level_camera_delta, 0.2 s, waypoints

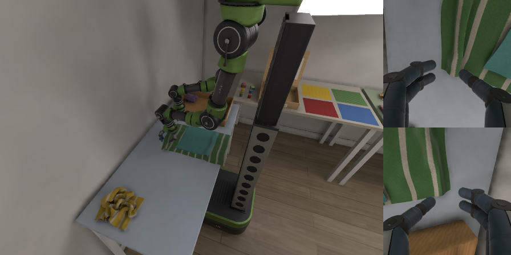R -132 889 1126, -34 94 7, -91 -34 21, 36, tips 0 -27 145, 12 26 146, -12 26 146. L -174 890 885, -30 95 4, 94 31 -15, 36, tips 0 27 145, 12 -26 146, -12 -26 146. Base. Camera 1760, 0 66 75, 100 0 0

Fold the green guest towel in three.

R500501500500500500501t500499500i500499500m500499500 L500500500500500500499t500500500i500500500m500500500 B500500500
